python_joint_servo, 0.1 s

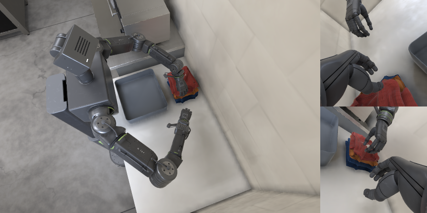R joints 74 55 -113 105 75 -7 -6, 475 -134 133, 14 22 -97, 51 82 26, 29, tips 13 19 104, 18 60 105, 3 60 105, -10 61 102, -23 62 92. L joints 57 30 -78 85 80 -54 -34, 504 38 128, -1 7 -100, -16 98 7, 27, tips 13 -20 104, 18 -59 105, 4 -59 105, -11 -59 102, -23 -61 91. Torso joints 846. Base. Camera 277 -490 1208, 6 39 -92, 96 -27 -5
right.servo_j([1.291, 0.966, -1.968, 1.830, 1.303, -0.115, -0.107])
right.gripper.move(0.029)
right.move_thumb(0.013, 0.019, 0.104)
right.move_index(0.018, 0.060, 0.105)
right.move_middle(0.003, 0.060, 0.105)
right.move_ring(-0.010, 0.061, 0.102)
right.move_little(-0.023, 0.062, 0.092)
left.servo_j([1.002, 0.525, -1.354, 1.485, 1.401, -0.950, -0.595])
left.gripper.move(0.027)
left.move_thumb(0.013, -0.020, 0.104)
left.move_index(0.018, -0.059, 0.105)
left.move_middle(0.004, -0.059, 0.105)
left.move_ring(-0.011, -0.059, 0.102)
left.move_little(-0.023, -0.061, 0.091)
torso.move(0.846)
base.move(0.000, 0.000, 0.000)

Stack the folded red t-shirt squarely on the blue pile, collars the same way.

right.servo_j([1.291, 0.966, -1.969, 1.830, 1.305, -0.114, -0.108])
right.move_thumb(0.013, 0.018, 0.104)
right.move_ring(-0.010, 0.060, 0.102)
left.servo_j([1.013, 0.512, -1.335, 1.434, 1.399, -0.931, -0.611])
left.gripper.move(0.028)
left.move_thumb(0.013, -0.019, 0.104)
left.move_middle(0.004, -0.060, 0.105)
left.move_ring(-0.011, -0.060, 0.102)
left.move_little(-0.023, -0.063, 0.091)
